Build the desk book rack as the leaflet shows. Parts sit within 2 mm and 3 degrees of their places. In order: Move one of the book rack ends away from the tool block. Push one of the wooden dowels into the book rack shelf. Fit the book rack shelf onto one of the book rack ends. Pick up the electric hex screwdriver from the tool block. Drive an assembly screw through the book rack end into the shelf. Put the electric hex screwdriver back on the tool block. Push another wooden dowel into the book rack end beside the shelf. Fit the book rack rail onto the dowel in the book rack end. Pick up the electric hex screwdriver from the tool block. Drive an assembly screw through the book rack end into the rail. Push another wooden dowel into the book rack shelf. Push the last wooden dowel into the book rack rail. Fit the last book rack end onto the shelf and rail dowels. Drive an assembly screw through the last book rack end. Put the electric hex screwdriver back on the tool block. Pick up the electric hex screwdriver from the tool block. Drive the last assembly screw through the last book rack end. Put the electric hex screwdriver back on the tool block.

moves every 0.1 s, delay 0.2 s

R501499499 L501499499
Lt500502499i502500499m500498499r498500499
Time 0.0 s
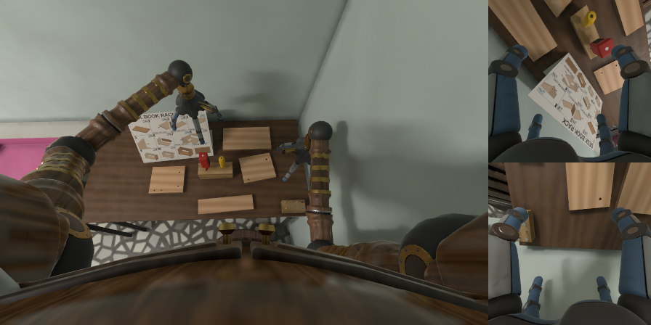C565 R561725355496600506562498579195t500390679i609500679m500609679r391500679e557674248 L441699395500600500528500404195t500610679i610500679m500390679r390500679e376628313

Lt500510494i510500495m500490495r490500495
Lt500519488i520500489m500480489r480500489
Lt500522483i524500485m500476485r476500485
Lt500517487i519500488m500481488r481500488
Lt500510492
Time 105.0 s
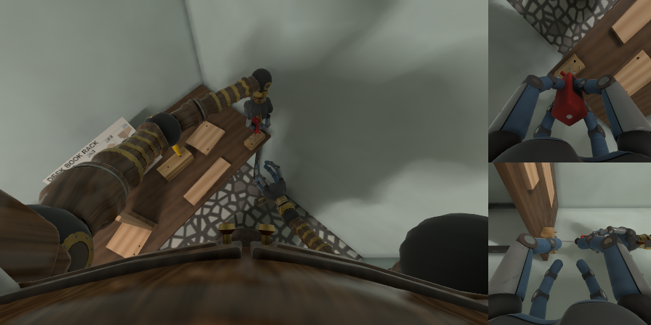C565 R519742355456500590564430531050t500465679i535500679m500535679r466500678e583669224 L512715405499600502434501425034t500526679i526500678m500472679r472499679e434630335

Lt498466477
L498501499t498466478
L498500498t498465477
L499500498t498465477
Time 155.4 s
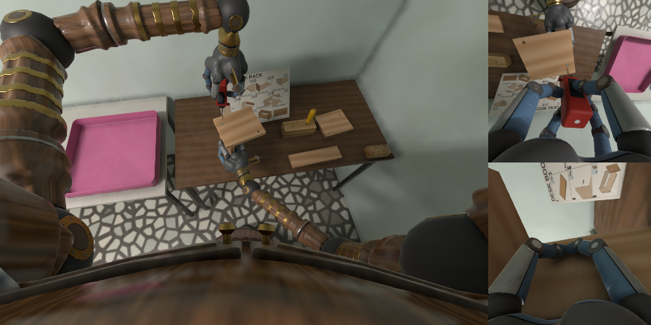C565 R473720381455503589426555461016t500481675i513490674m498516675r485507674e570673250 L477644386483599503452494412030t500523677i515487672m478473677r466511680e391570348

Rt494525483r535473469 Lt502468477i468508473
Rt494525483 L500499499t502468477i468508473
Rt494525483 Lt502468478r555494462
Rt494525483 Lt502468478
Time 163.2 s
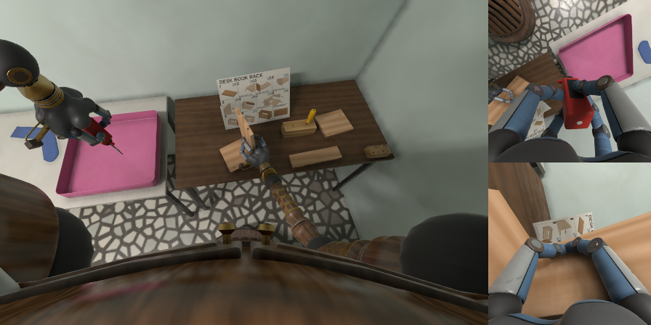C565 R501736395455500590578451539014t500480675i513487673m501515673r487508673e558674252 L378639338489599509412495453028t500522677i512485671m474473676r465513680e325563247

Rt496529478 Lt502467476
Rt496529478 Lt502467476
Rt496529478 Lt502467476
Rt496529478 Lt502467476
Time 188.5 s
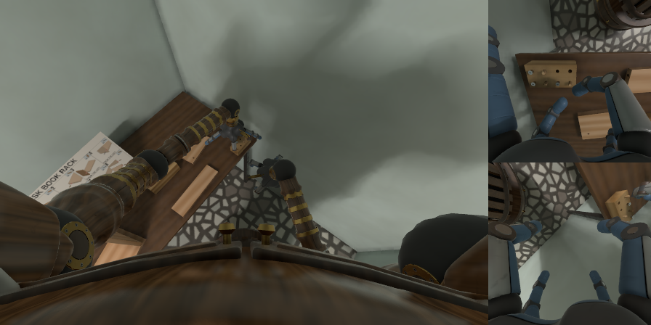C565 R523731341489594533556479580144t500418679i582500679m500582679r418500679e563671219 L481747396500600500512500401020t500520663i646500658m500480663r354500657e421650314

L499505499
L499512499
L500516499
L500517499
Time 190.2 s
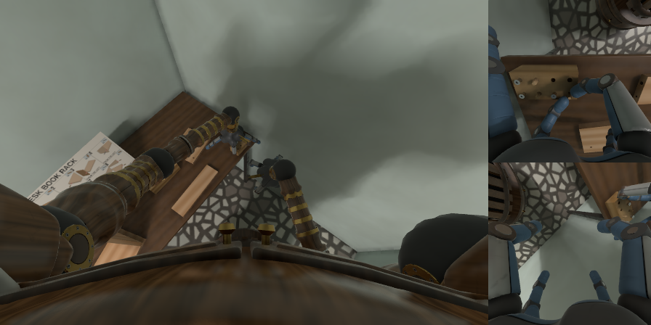C565 R523731341489594533556479580144t500418679i582500679m500582679r418500679e563671219 L481759396500600500512500401009t500514662i646500658m500485662r354500657e426649316

Lt500496500m500505500
Lt500493494i497500503m500511491r503500502
Lt500486486i493500506m500522479r506500505
Lt500480480i492500506m500530468r508500506
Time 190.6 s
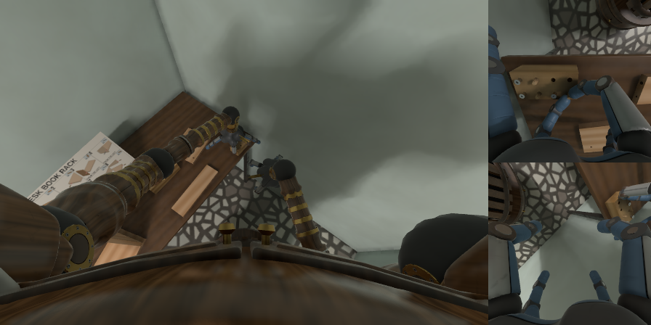C565 R523731341489594533556479580144t500418679i582500679m500582679r418500679e563671219 L481759396500600500512500401003t500511663i645500658m500488663r355500658e426650316

Lt500481482i492500506m500528471r508500506
Lt500480482i492500506m500529471r508500506
Li492500505r508500505
Li492500505r508500505
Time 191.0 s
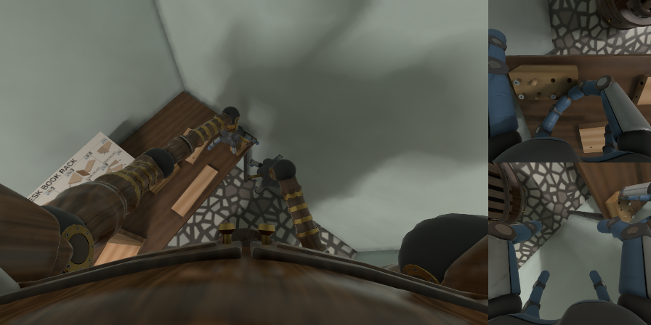C565 R523731341489594533556479580144t500418679i582500679m500582679r418500679e563671219 L481759396500600500512500401001t500510661i635500666m500489661r364500666e426650316

Li492500505r508500505
L500498499i492500505r508500505
L500491499i491500505r508500505
L500482499i492500504r509500504
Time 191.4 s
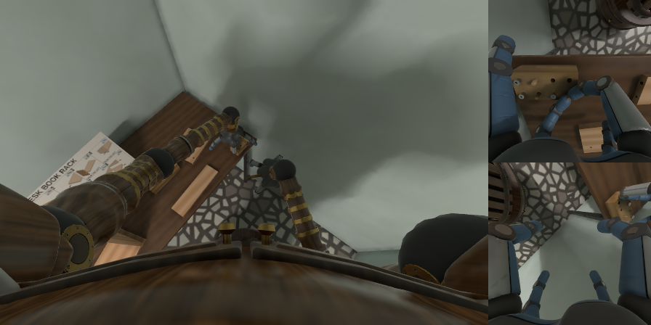C565 R523731341489594533556479580144t500418679i582500679m500582679r418500679e563671219 L481759396500600500512500401001t500510661i625500673m500489661r374500672e426650316

L500473499500502499500r508500504
L500467500501504499500i496500502
L499459503504508498500e480498497
L500452503506511497500e475499495
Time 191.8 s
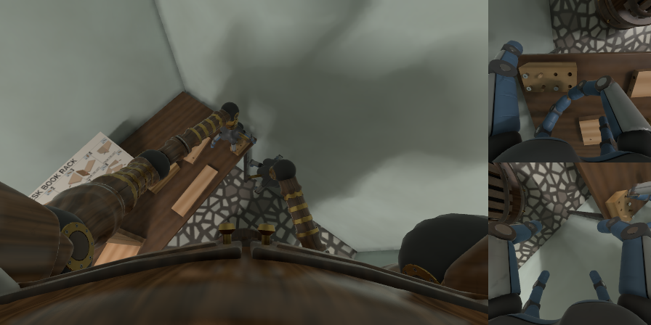C565 R523731341489594533556479580144t500418679i582500679m500582679r418500679e563671219 L481748396501600501509501400001t500510661i617500676m500489661r384500677e421650314

L500447499508507497500e476504487
L501446493510500497500e480509480
L503447487509496498500e485509480
L505449482507494500500e491507486
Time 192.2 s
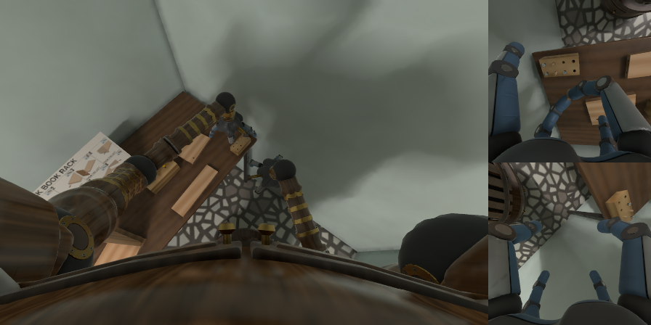C565 R523731341489594533556479580144t500418679i582500679m500582679r418500679e563671219 L481725397506599514500514401001t500510661i616500677m500489661r385500677e410653307

L506450478e495503493
L507451476e497498501
L507452475498501502500e498494509
L507453473495503503500e500490515
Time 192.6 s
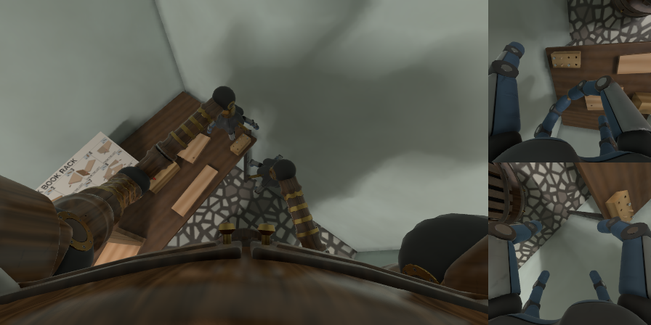C565 R523731341489594533556479580144t500418679i582500679m500582679r418500679e563671219 L483703388506598521506521402001t500510661i616500677m500489661r385500677e406655302

L508453472493506503500e500485523
L508453473492509503500e491473534
L508455474490511503500e484459545
L507458475490511503500e484451547
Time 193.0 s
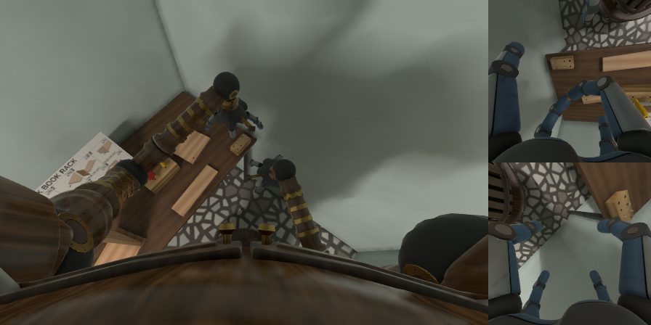C565 R523731341489594533556479580144t500418679i582500679m500582679r418500679e563671219 L486682377503599513497513401001t500510661i616500677m500489661r385500677e404648311

L505468481491509503500e489458537
L504479487493506502500e494469526
L503489492e497483514
hold
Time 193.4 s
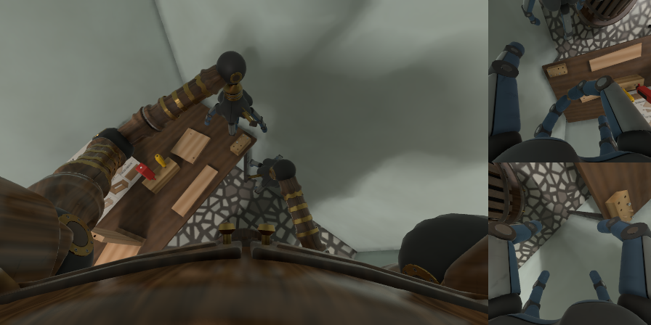C565 R523731341489594533556479580144t500418679i582500679m500582679r418500679e563671219 L488668368500600502483502401001t500510661i616500677m500489661r385500677e398631326

hold
hold
hold
hold
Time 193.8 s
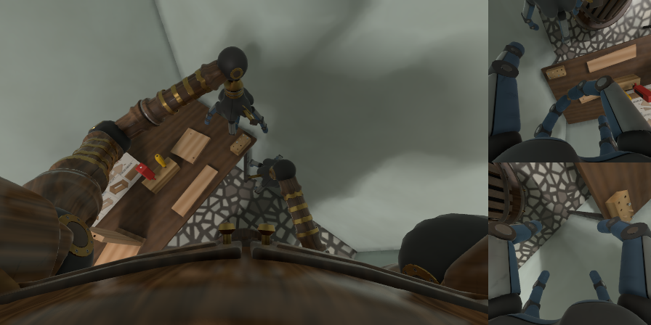C565 R523731341489594533556479580144t500418679i582500679m500582679r418500679e563671219 L488667367500600500483500401001t500510661i616500677m500489661r385500677e398630327

L501500499
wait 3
B499501502
B494505510
L500499498 B487511522
B481516533
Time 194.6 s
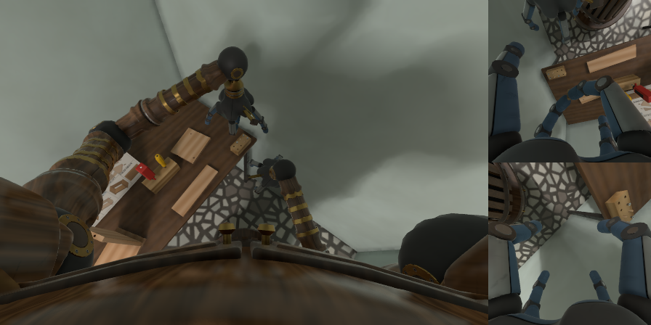C565 R522731341488594532556479580144t500418679i582500679m500582679r418500679e562671218 L488668367500600500483500401001t500510661i616500677m500489661r385500677e397630326

B475521543
B468526553
B463529561
B460531567
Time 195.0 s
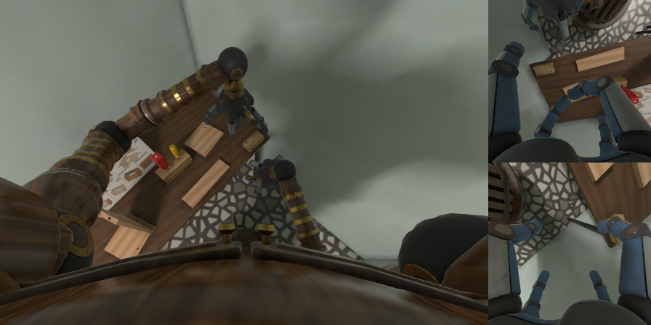C565 R522731340488594532556479580144t500418679i582500679m500582679r418500679e560671217 L488668366499600500483500401001t500510661i616500677m500489661r385500677e393630322

B458533571
B455535574
B454535576
B454534576
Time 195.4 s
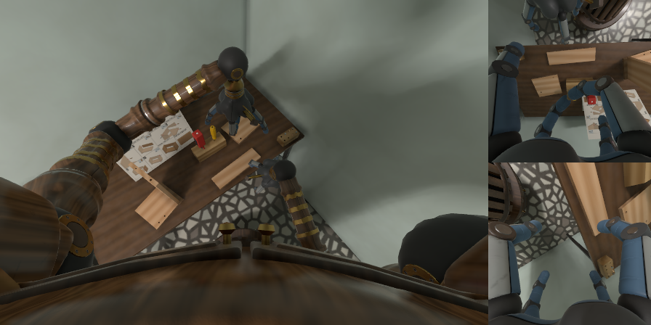C565 R523731340489594532556479580144t500418679i582500679m500582679r418500679e561671217 L489668367500600500483500401001t500510661i616500677m500489661r385500677e393630321

B456534574
B459533570
B462530564
B466526557
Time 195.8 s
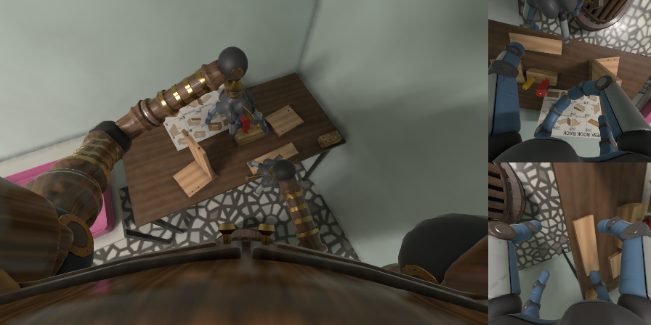C565 R523731341489594533556479580144t500418679i582500679m500582679r418500679e562671219 L489667367500600500483500401001t500510661i616500677m500489661r385500677e395630323

B471523549
B478518539
R502500500 B484513528
B490508517
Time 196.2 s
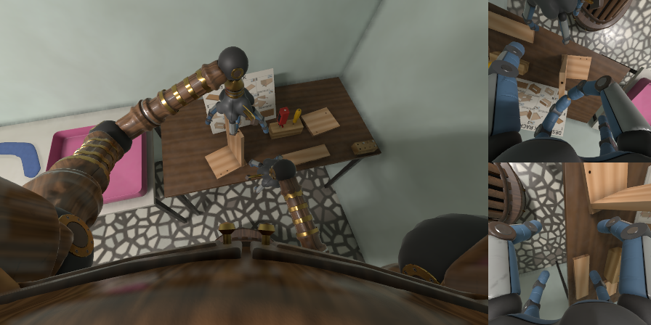C565 R524731342489594533556479580144t500418679i582500679m500582679r418500679e563671220 L489667368500600500483500401001t500510661i616500677m500489661r385500677e398630326

hold
hold
hold
hold
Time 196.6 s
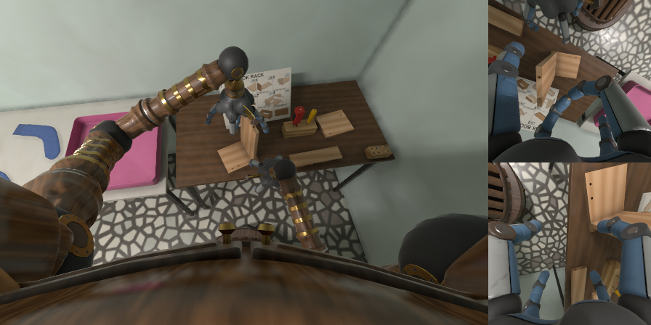C565 R524731342489594533556479580144t500418679i582500679m500582679r418500679e564671220 L489668368500600500483500401001t500510661i616500677m500489661r385500677e400630328

hold
R500499497 L499500497
R507502498502497499500 L499507497501499501500e495495502
R517507498504493498500 L500517498502498501500e490489504
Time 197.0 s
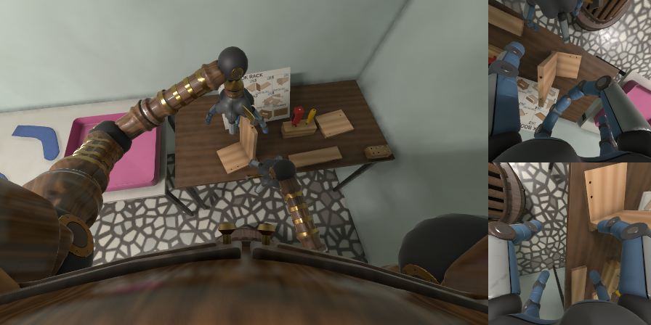C565 R523731341489594533556479580144t500418679i582500679m500582679r418500679e563671218 L488668367500600500483500401001t500510661i616500677m500489661r385500677e398630327

R529512496507487496500 L500530498503497502500e485483506
R539516495510482494500 L499542496504497502500e485481507
R546517498510479493500 L497549495505498503500e490495499
R549517501510477491500 L494551494506499503500e496509491
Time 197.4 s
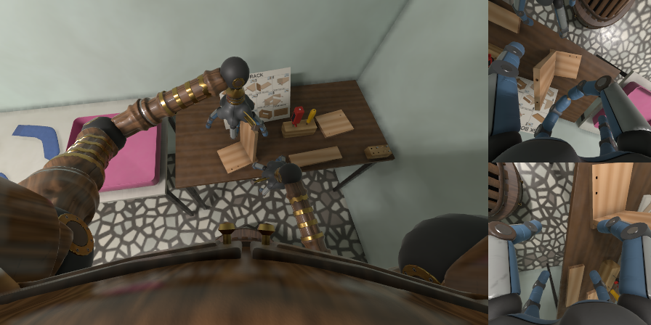C565 R532735340488592538542470586144t500418679i582500679m500582679r418500679e567669211 L488678367497600504486503401001t500510661i616500677m500489661r385500677e393623330

R548516505508477490500 L492551494507503503500e496513487
R546515509506477489500 L490551495506507503500e494512487
R543512516503477488500 L488551495504512502500e494515484
R541511520500477487500 L488551497502514501500e494515484
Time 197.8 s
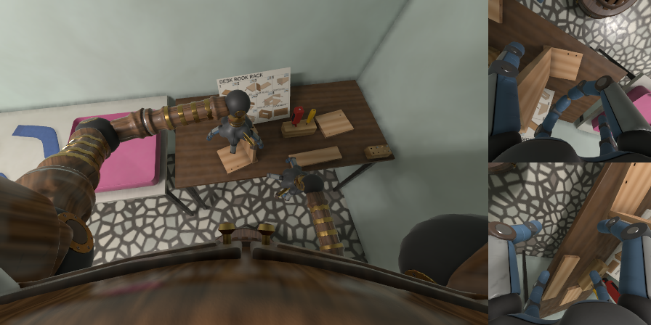C565 R553743343485588545505456589144t500418679i582500679m500582679r418500679e575667209 L485702365492599513484512402001t500510661i616500677m500489661r385500677e391628325

R539510525498477486500 L494551500498510499500e501513489
R537508529496477487500 L501551502495504497500e510514492
R534506530493479488500 L506547503494499497500
R530505530492482489500 L508543503494495496500
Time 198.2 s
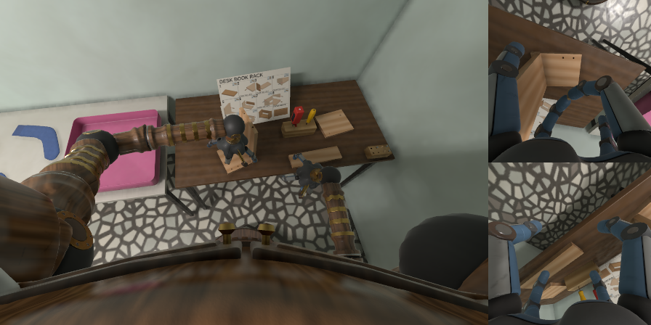C565 R572748353487591539465459584144t500418679i582500679m500582679r418500679e576671224 L482725365494599514468511406001t500510661i616500677m500489661r385500677e392634320

R526505528492484490500 L508537502495494496500
R521504525492487492500 L506529501496494497500
R517503522491489493500 L505524501497495498500e516508499
R518503522491489493500 L505522500498496498500e514506500
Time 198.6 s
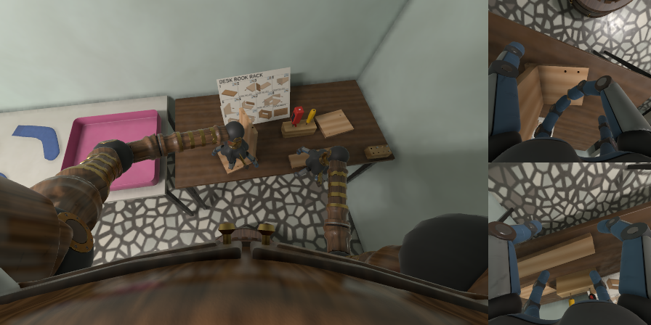C565 R584751365490596525437474573144t500418679i582500679m500582679r418500679e562674249 L485744366498600504475504403001t500510661i616500677m500489661r385500677e400642316

R519503524491489493500 L503519500499497499500
R520503525491489494500 L502516499499498499500
R519502525491490494500 L501514499
R517501520492492494500e503483548 L500514499
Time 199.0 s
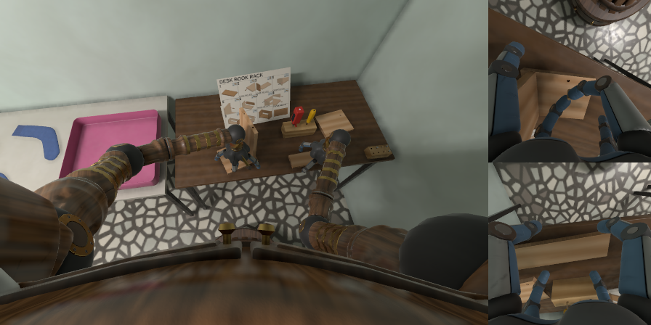C565 R592754375494599511423489563144t500418679i582500679m500582679r418500679e551669277 L487754366499600500480500402001t500510661i616500677m500489661r385500677e405644316

R513499514494494495500 L500513498
R509498506 L500507498
hold
hold
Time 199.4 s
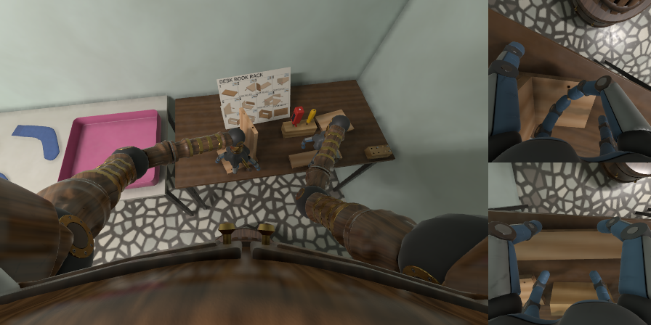C565 R599754382499600500416499554144t500418679i582500679m500582679r418500679e552663291 L487760366500600500481500402001t500510661i616500677m500489661r385500677e407646314

hold
L499499500500499500500
hold
hold
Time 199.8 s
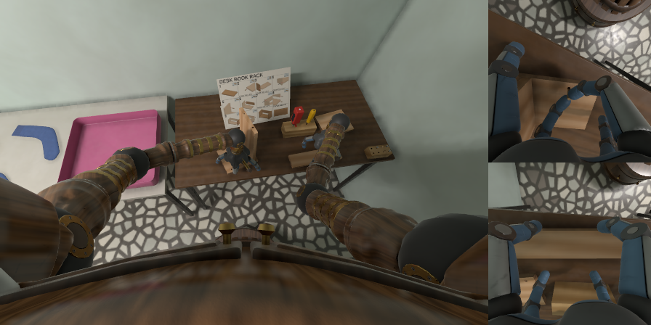C565 R599754383500600500416500554144t500418679i582500679m500582679r418500679e552664291 L487760366500600500481500402001t500510661i616500677m500489661r385500677e407646314

hold
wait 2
R499498499 L499499499
L498499499
R499499499
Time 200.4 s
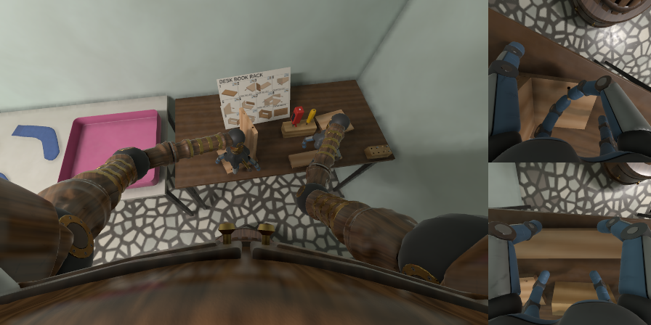C565 R599754383500600500416500554144t500418679i582500679m500582679r418500679e552664291 L487760366500600500482500402001t500510661i616500677m500489661r385500677e407646314

hold
hold
L501502500
L501505500
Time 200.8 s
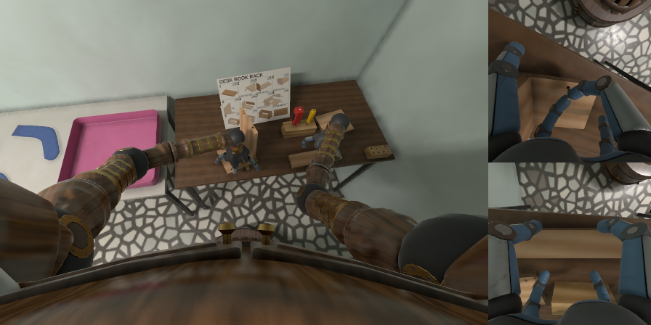C565 R599754383500600500416500554144t500418679i582500679m500582679r418500679e552664291 L487760366500600500482500402001t500510661i616500677m500489661r385500677e407646314

L501506499
L501505499
L500504499
L499503499
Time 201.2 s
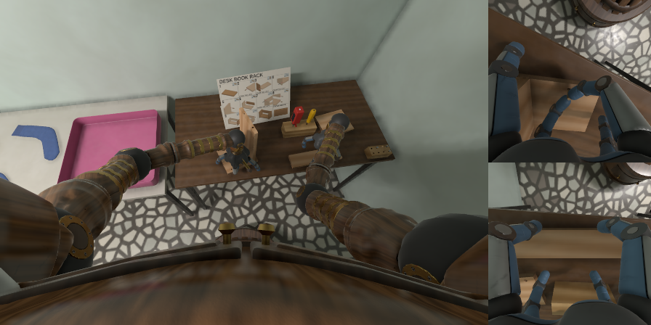C565 R599754383500600500416500554144t500418679i582500679m500582679r418500679e552664291 L487762366500600500482500402001t500510661i616500677m500489661r385500677e409647314

L500502499
Lm500529472
hold
hold
L500503499
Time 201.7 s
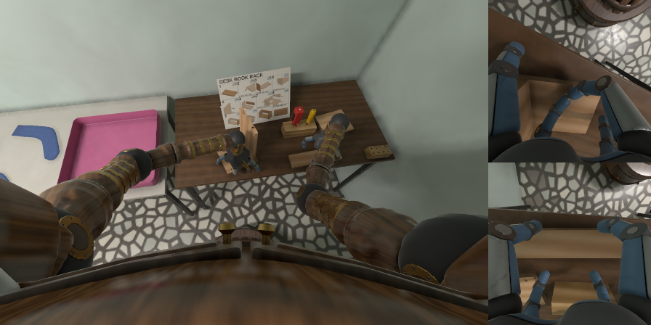C565 R599754383500600500416500554144t500418679i582500679m500582679r418500679e552664291 L487763367500600500482500402001t500510661i616500677m500489661r385500677e409647314

L500506499
L500509498e507500503
L500511498
L500512499
L500513499
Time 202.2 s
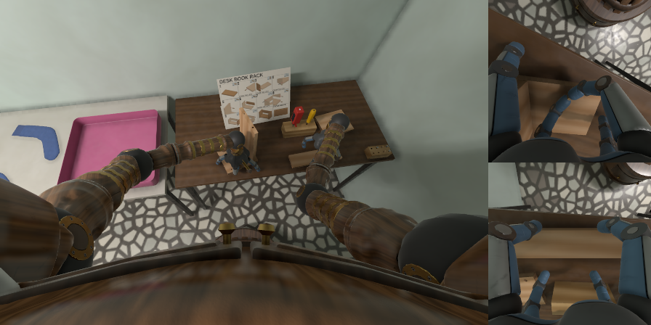C565 R599754383500600500416500554144t500418679i582500679m500582679r418500679e552664292 L487765367500600500482501402002t500510661i616500677m500489661r385500677e410647315

hold
hold
hold
L500509499
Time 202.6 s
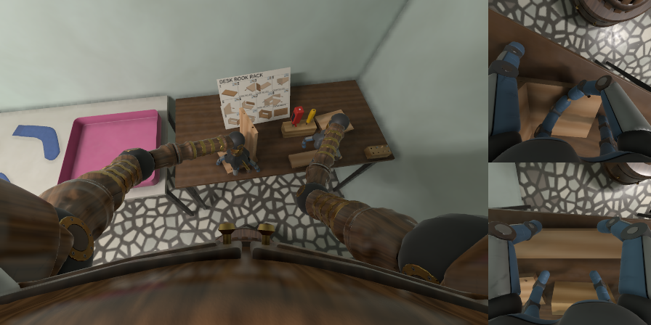C565 R599754383500600500416500554144t500418679i582500679m500582679r418500679e552664292 L487766368500600500482500402002t500510660i616500677m499488661r385500677e411647315

hold
L500506499
L500502498
L500500499
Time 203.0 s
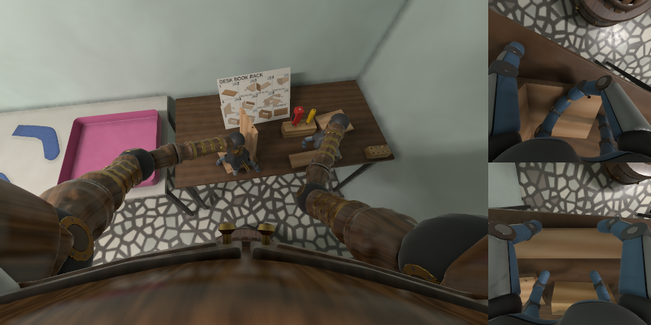C565 R599754383500600500416500554144t500418679i582500679m500582679r418500679e552664292 L487767368500600500482500402002t500510660i616500677m499489661r385500677e411648315

L500498498t500485488m501524480
L500497498t500495496m500509494
Lt500501499m500500499
Lt500502499m500499499
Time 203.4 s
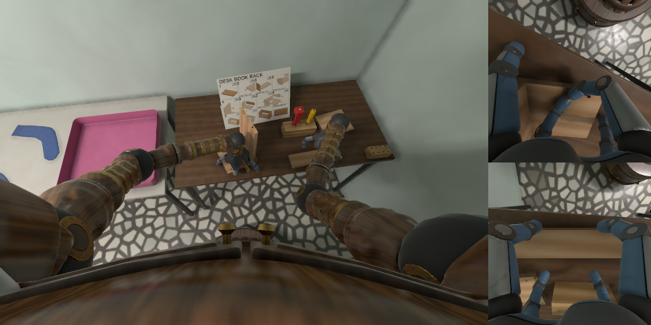C565 R599754383500600500416500554144t500418679i582500679m500582679r418500679e552664291 L487766367500600500482500402001t500510661i616500677m499489662r385500677e410647314

Lt500502499m500499499
Lt500502500m500499499
Lt500503500m500498499
hold
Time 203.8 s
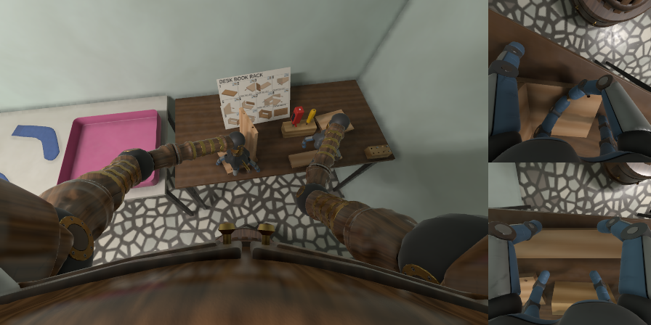C565 R599754382500600500416500554144t500418679i582500679m500582679r418500679e552664291 L487766367500600500482500402007t500512660i616500677m499486662r385500677e411647314

L499498499
L499493499i506500497r494500497
L499487500t500501501i516500491m501499501r484500492
L499480500t500502502i517500490r481500489
